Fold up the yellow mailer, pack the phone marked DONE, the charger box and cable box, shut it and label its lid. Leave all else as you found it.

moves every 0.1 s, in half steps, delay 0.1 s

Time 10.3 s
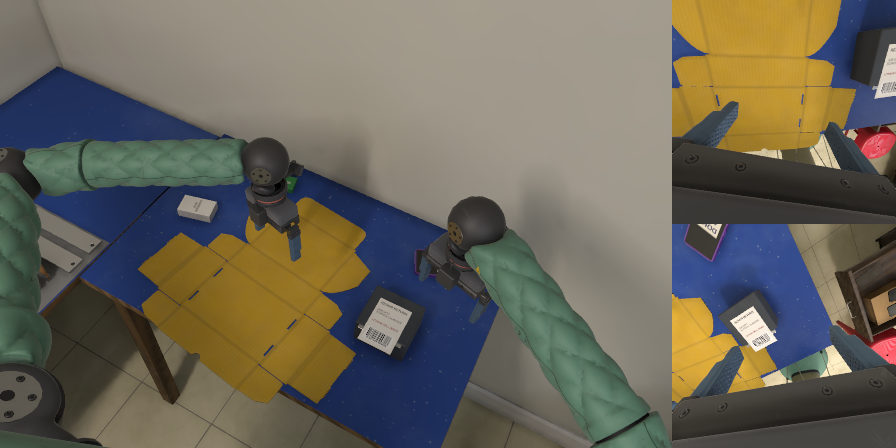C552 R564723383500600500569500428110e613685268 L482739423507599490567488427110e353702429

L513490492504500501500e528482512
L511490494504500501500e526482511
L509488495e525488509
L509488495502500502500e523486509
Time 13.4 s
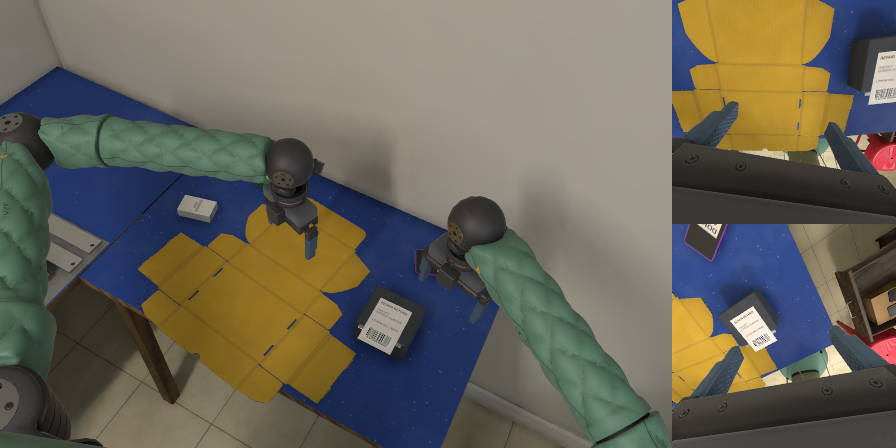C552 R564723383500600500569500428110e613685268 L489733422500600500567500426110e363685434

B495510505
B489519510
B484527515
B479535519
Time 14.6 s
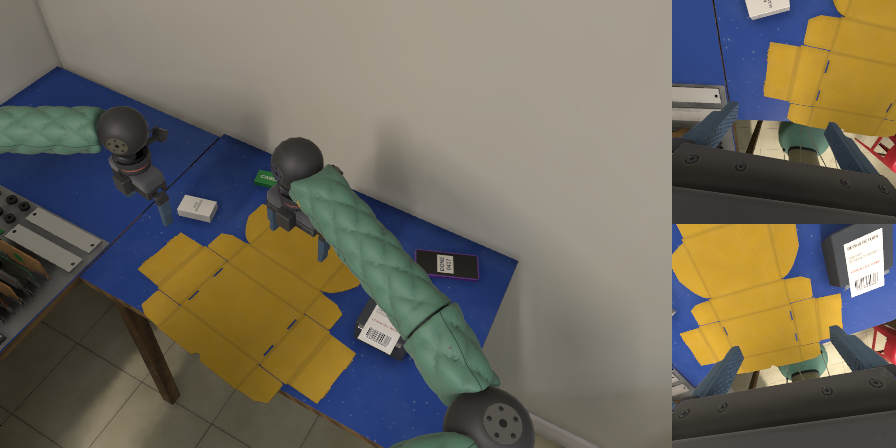C552 R489723413500600500580499440110e560685306 L409733439501600500578500438110e288685431

R506498496 B485525514
B492515509
hold
hold
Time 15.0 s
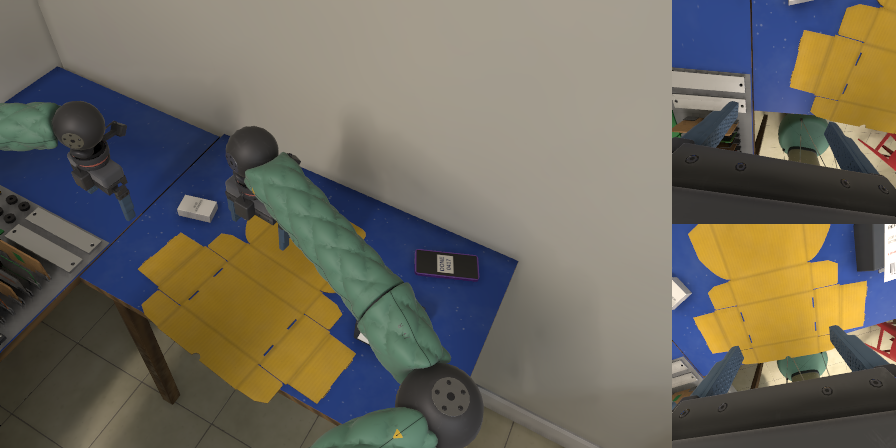C552 R474723418500600500582500443110e546685314 L392733441500600500581500441110e269685428

L502496496
hold
hold
hold
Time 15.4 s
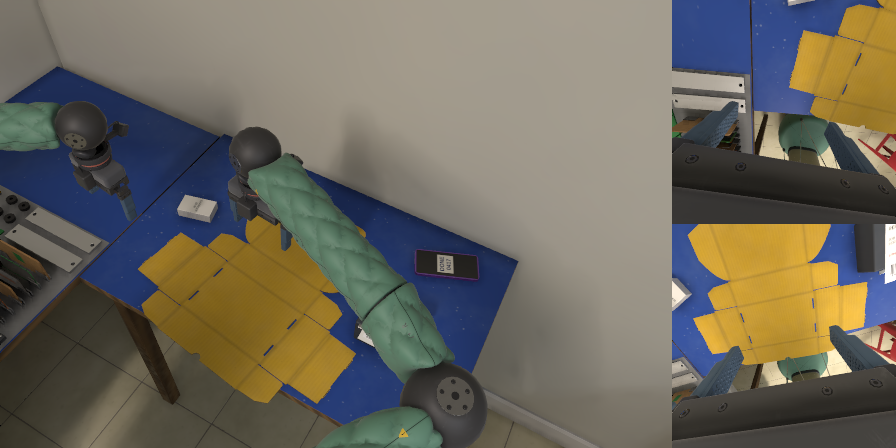C552 R475723418500600500582500443110e545685315 L393733441500600500581500441110e268685428

hold
hold
R502498496
L500496496 E490499
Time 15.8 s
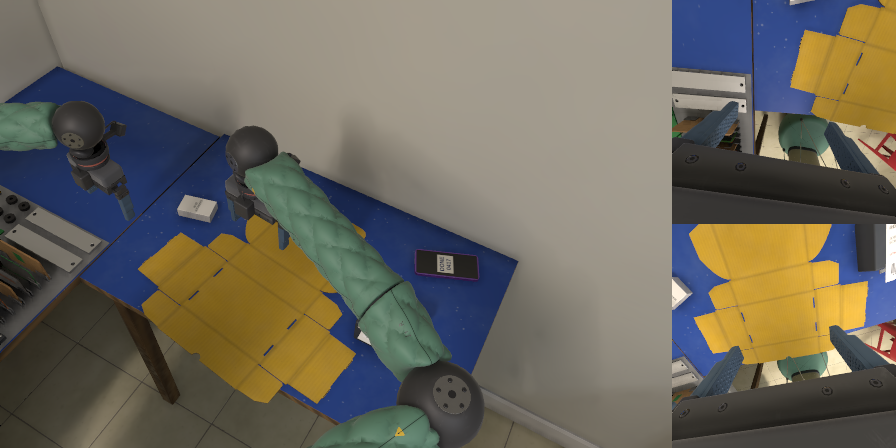C552 R474723418500600500582500443110e545685315 L393733441500600500581500441110e267685428

E465498
E432497
E401495
E383494
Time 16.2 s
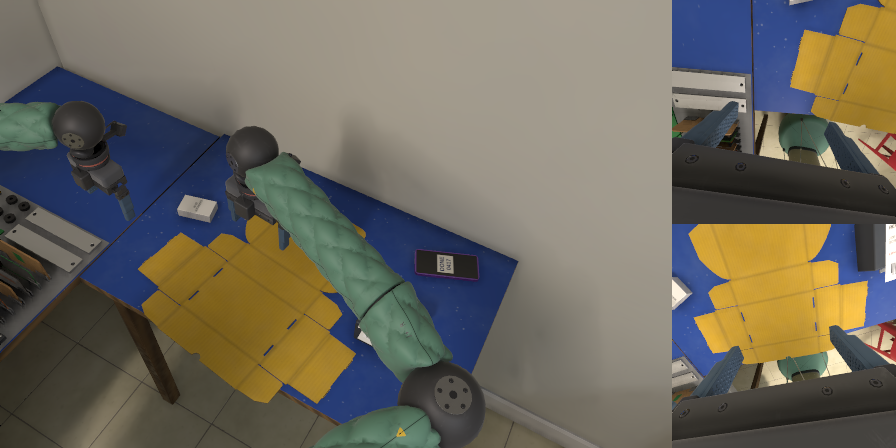C552 R474723418500600500582500443110e545685315 L393733441500600500580500441110e267685428

E382494
E401495
E434496
hold
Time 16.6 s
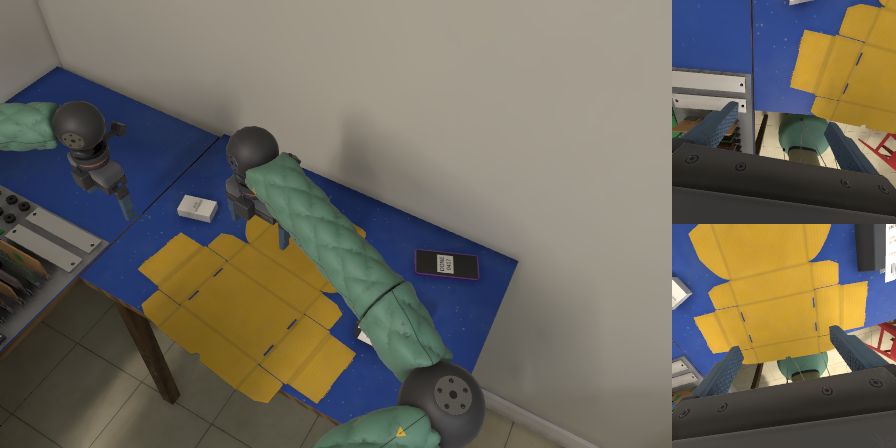C552 R474723418500600500582500443110e545685315 L393733441500600500580500441110e267685428

hold
hold
hold
hold
hold
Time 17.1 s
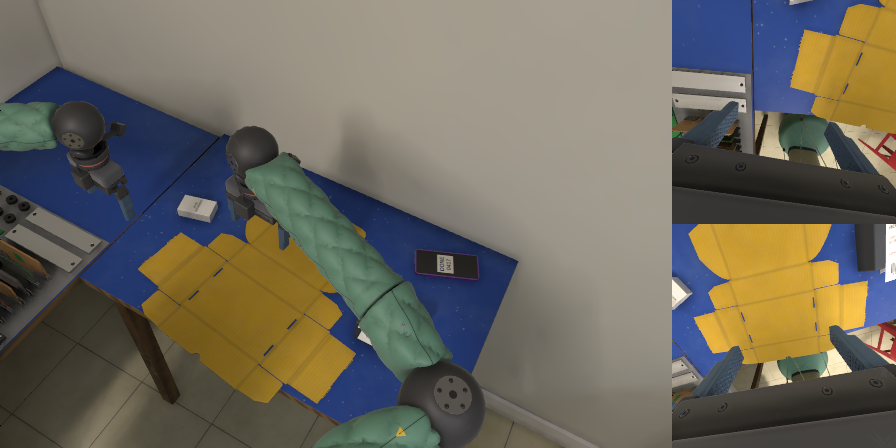C552 R474723418500600500582500443110e545685315 L393733441500600500580500441110e267685428

R532524486500500500460 L536520491500500500460
R562550473500498500460 L569542482
R580566467501498502460 L589554478
R576564467501498502460 L586552477
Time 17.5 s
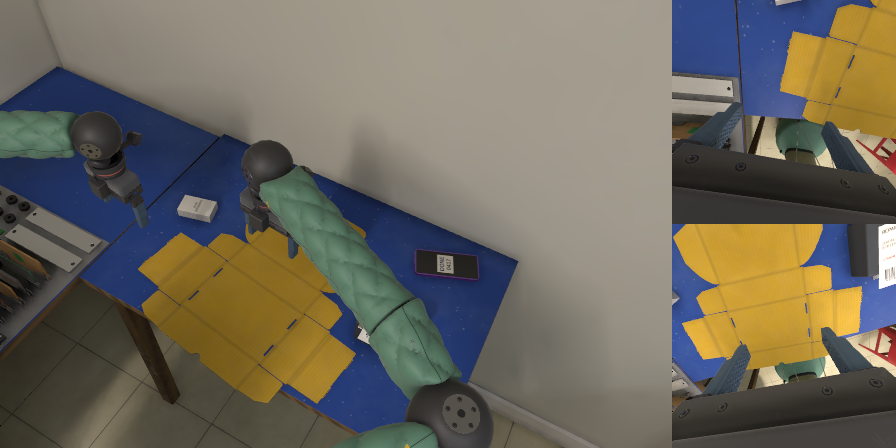C552 R482730415500600500583500444080e548688309 L402739439500600500580500441091e274687431

R573562467500498500460 L581552478e584524531
R571560468500498500460 L581552478e590524529
R570558470502498499469 L580550480e595528526
R571562468 L581552478
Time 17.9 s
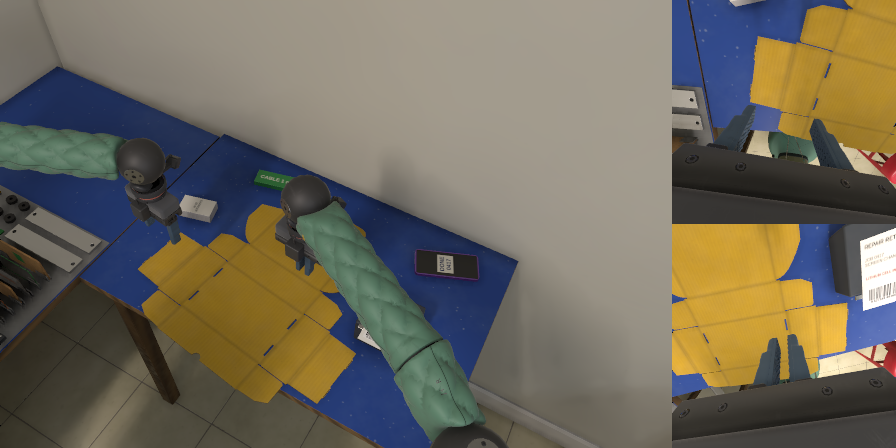C552 R498744409499600500584500445001e555695297 L420751435500600500581500441070e291692438

R576564468500498500500 L584552479
R573564470 L584552479
R562568473500498500500 L584552479
R547574479 L580552480e596532507
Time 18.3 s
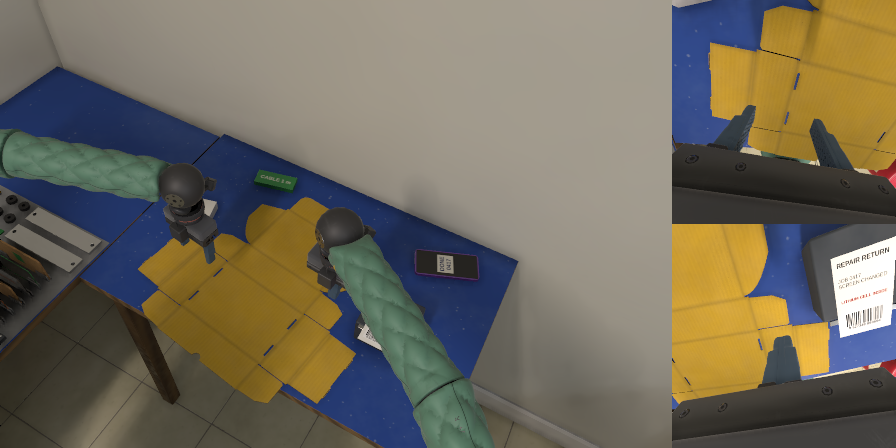C552 R514759403499600500584500446000e559701286 L438762431500600500581500441070e310699442

R526584488 L571556478e588532503
R511588494 L564562479e584538499
R500556497 L550574480e566544495
L535580481
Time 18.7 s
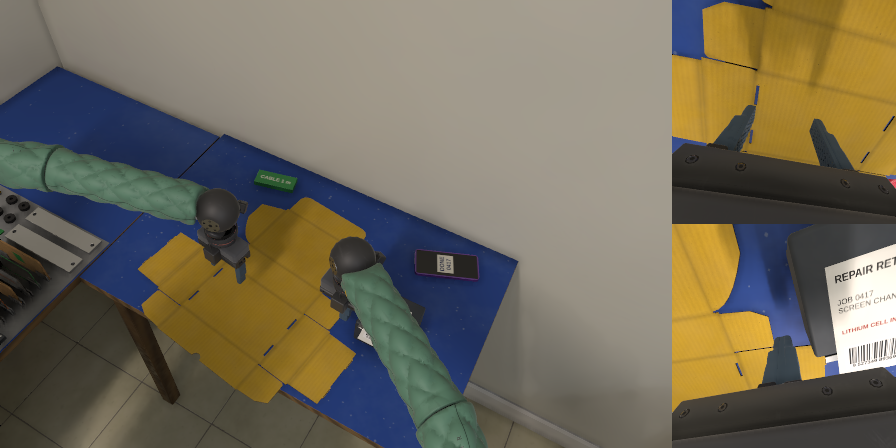C552 R519777401499600500585500447000e559708281 L453776427500600500580500441070e327705443

L518556484
R496494498 L502526493
L499510498
L497512500
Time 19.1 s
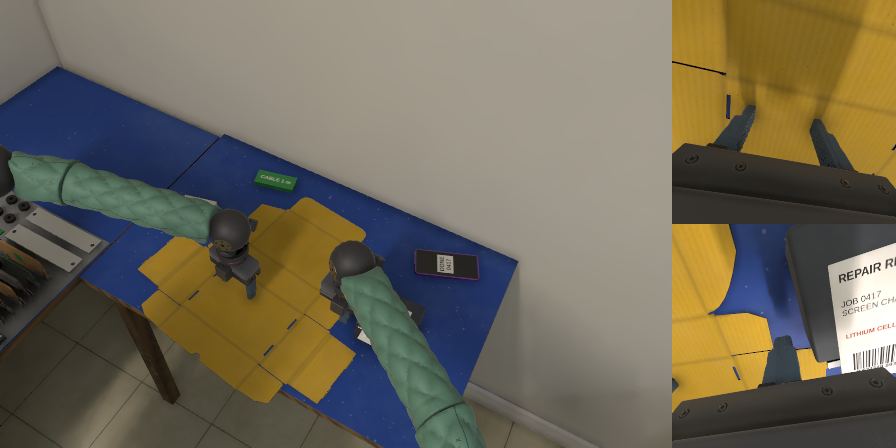C552 R519777401500600500585500447000e559709281 L457786425500600500581500441070e333712442

L497518500
L497524500
hold
hold
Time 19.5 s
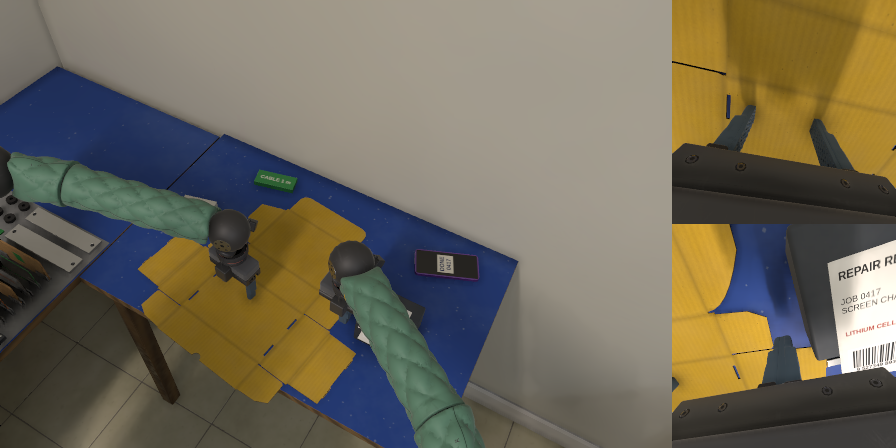C552 R519777400500600500585500447000e559709281 L457786425500600500581500441070e333712441

hold
hold
R498496501
R497494502
L497524500
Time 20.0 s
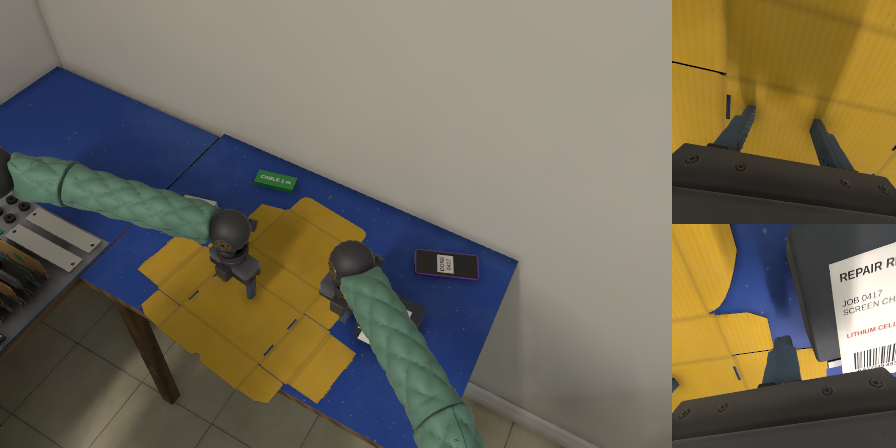C552 R519777401499600500585500447000e559710281 L457786425500600500581500441070e333712441

hold
hold
R500530500
R498558501
R496554501
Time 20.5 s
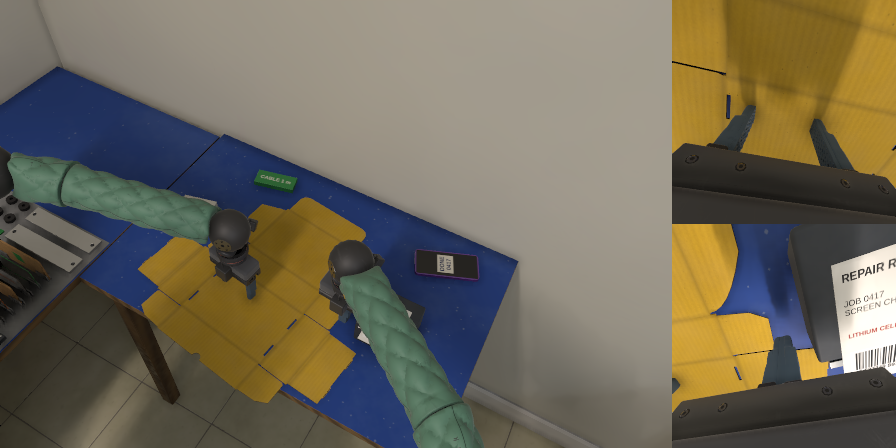C552 R519779401500600500585500447000e559710282 L457786425500600500581500441070e333712441

R494528502
R489508506
R483500511502500499500
R484498512511500492500
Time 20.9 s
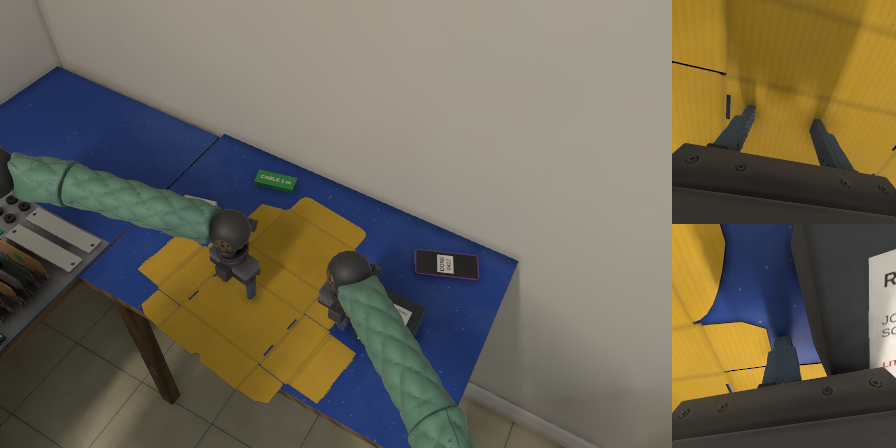C552 R518787402500600500584500446000e557714283 L457786425500600500581500441070e333712441

R490494507521500484500
R492490503527500482500 L499524498500500500500
R491488504528500481500
R488486504528504484500
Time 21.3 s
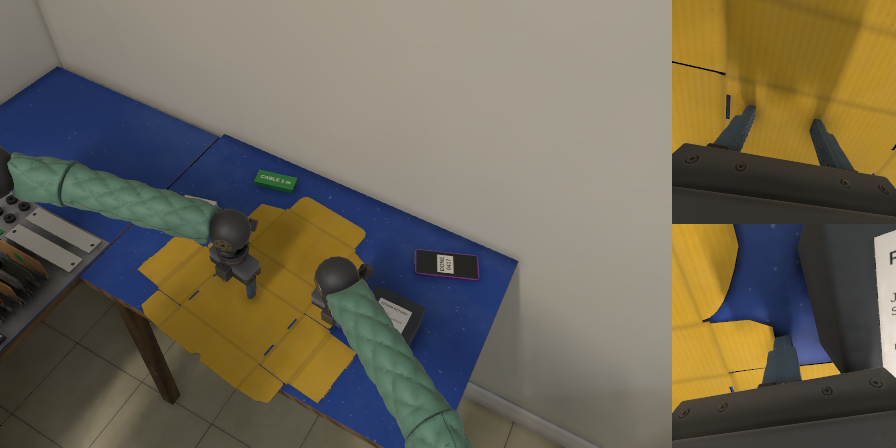C552 R517786403510599512584498446000e558714281 L457786425500600500581500441070e333712441

R487484502526508488500
R487482502516510495500
R487480502507510502500
R487476502504506505500
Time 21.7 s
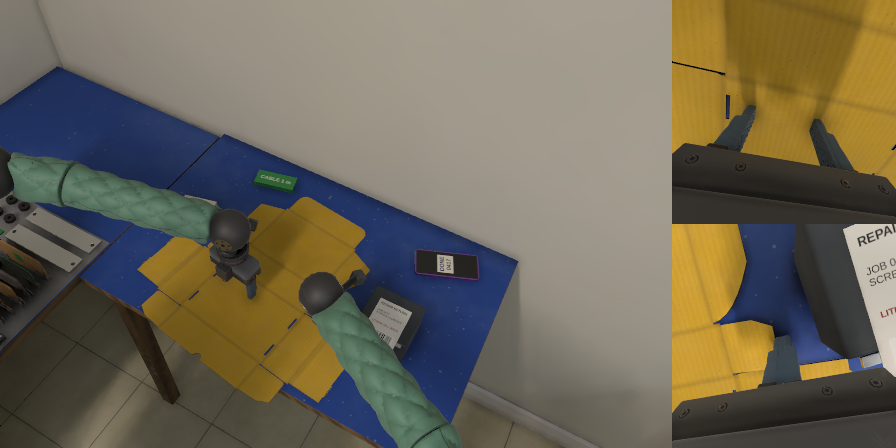C552 R516784404521594527580499441000e559714277 L457786425500600500581500441069e333712441

R487474502
R485474504
R482474506
R480476507
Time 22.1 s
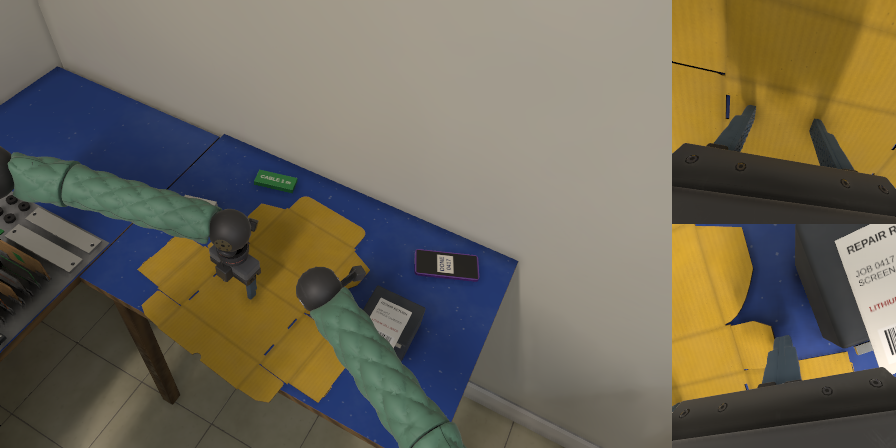C552 R515779404520594528579501438000e560713277 L457786425500600500581500441069e333712441

R480478510498498504500
R475482514494494512500
R469488519490490523500
R459496526486490531500
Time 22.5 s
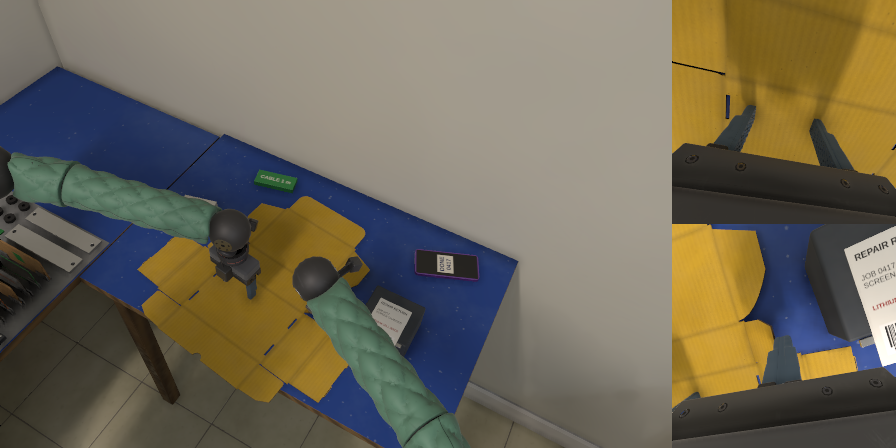C552 R512775406517595527580503440000e559711280 L457786425500600500581500441069e333712441

R456502531481494532500e480510553
R453504533479498529500
R451508535478500524500
R455520529486500515500
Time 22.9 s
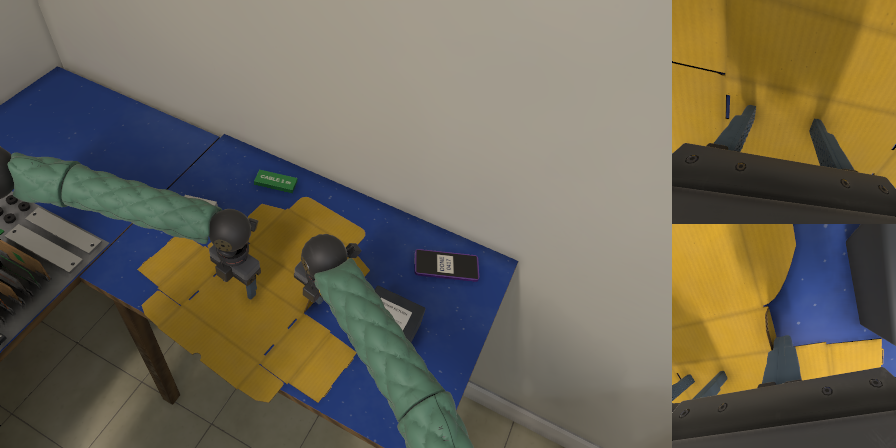C552 R503775412495599514581512442000e556713289 L457786425500600500581500441069e333712441

R464530525
R475534517
R481534512
R489530506
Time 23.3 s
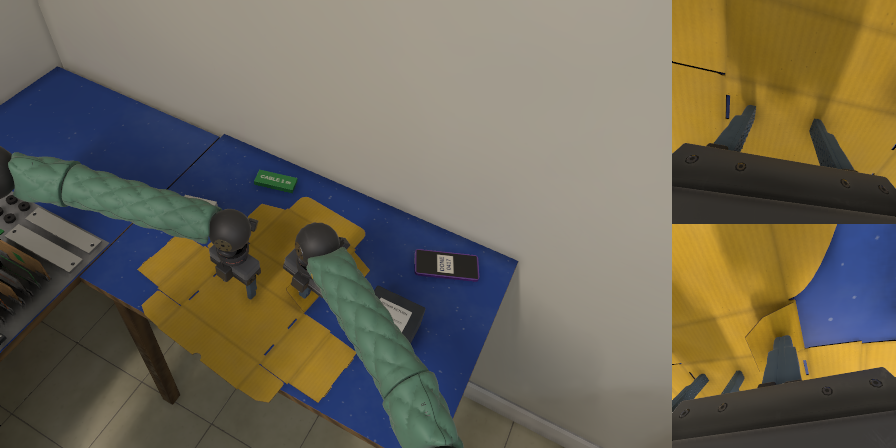C552 R495781418488599508580514441000e551717297 L457786425500600500581500441069e334712441

hold
R496468498496500495500
R494426495493500490540 L496522498
R484420492493500488540 L496510498
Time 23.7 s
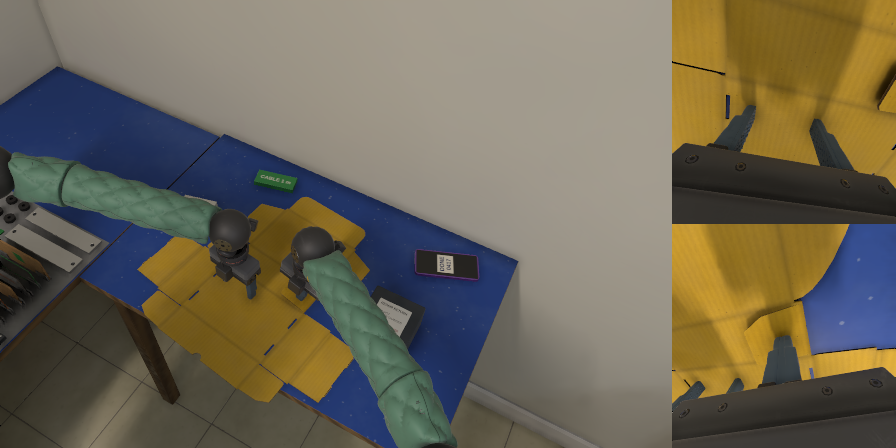C552 R494783419489599507580513441000e550718299 L457786425500600500581500441069e333712441

R475450487493500490540 L492496503500500500460
R456498478494500492540 L479470529500500500460
R443536471495500494538 L461446557500500500460e464470505
R433558465496500495500 L452448572500502500460e454464505
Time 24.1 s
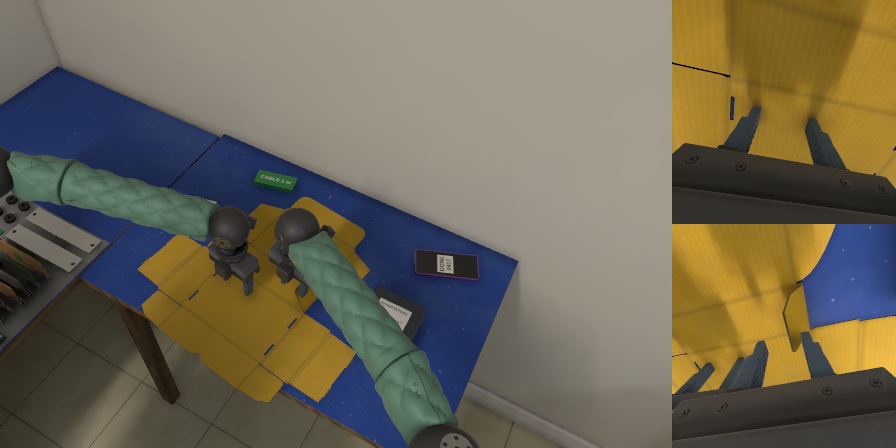C552 R489773417497600502580504441050e549711303 L456785428500600500581500441046e331711442

R436560466498500497500 L447464583500504500470
R461544479 L448486587500506500500
R487526492 L449494592500506500500
R502514499500500500500 L449498592501506502500
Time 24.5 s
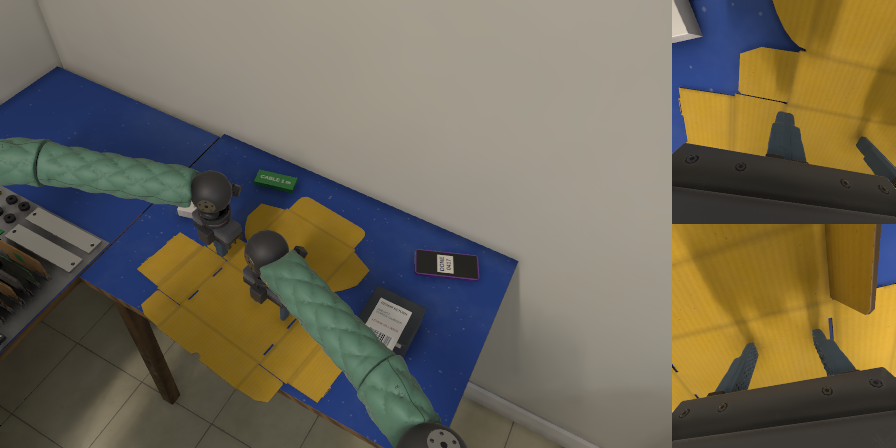C552 R477785410500600500581500441070e546717305 L445777445500600500579500439000e319705442

R502512499 L453498584503506500500e476492498
R500516497 L470496553e492498499
R500520497 L491498517500502500500e506502501
R500522497 L502500499e514504502
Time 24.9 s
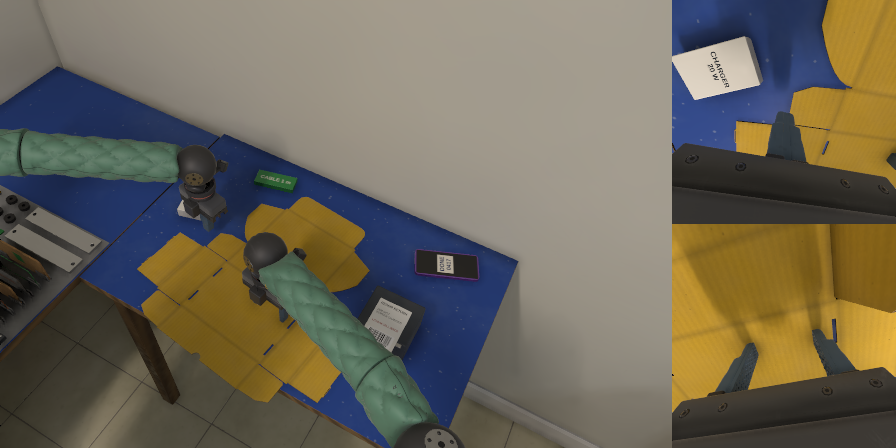C552 R477786411500600500581500441070e546718306 L435777462500600500577500436000e311703441

Le513510500
L502498499
hold
hold
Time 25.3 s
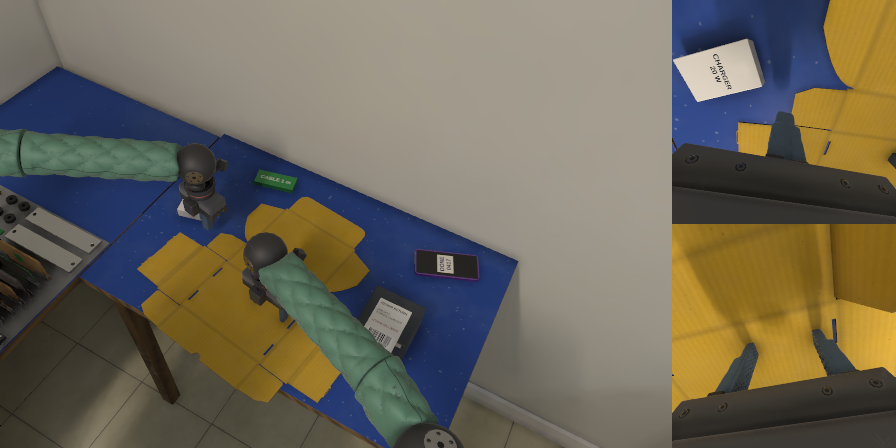C552 R477786411500600500581500441070e546718306 L435777462500600500576500436000e312703441

hold
hold
L500498500
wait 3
L500530497
L500558500
